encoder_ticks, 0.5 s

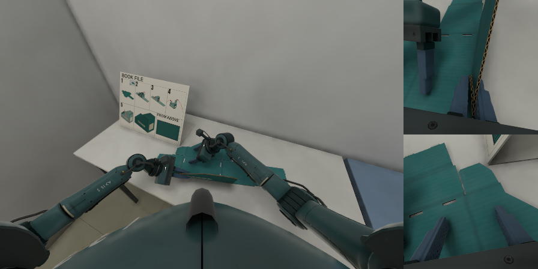R joints 32 10 -43 75 -125 61 -43, 507 41 18, 18 64 -75, 96 -27 0, 70. L joints 17 39 -42 101 -94 53 -86, 390 68 38, 8 -81 -58, -94 13 -32, 9. Torso joints 448. Base. Head 0 46. Camera 106 0 577, 70 0 -71, 0 -100 0
2416,2158,1555,2898,626,2742,1561,70,2237,2495,1568,3196,983,2650,1074,9,448,0,0,2048,2049,2568

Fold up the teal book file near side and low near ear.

2442,2184,1550,2980,612,2813,1632,70,2233,2505,1569,3211,985,2653,1075,7,447,0,0,2048,2049,2568
